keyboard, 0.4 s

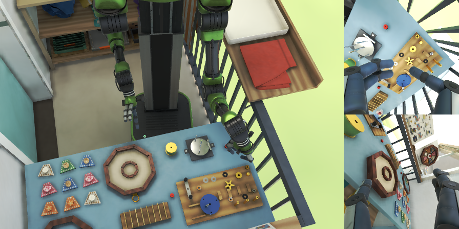R -155 1521 715, 13 14 -98, -25 -95 -17, 126, tips 0 -75 146, 12 74 147, -12 74 147. L 356 1460 526, 0 100 0, 76 0 -65, 29, tips 0 23 129, 12 -23 130, -12 -23 130. Base. Camera 1674, 3 89 45, 100 -3 0

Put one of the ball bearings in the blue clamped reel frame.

R> d2 r1 w1 L> d2 w1 B 10 -14 -0.5
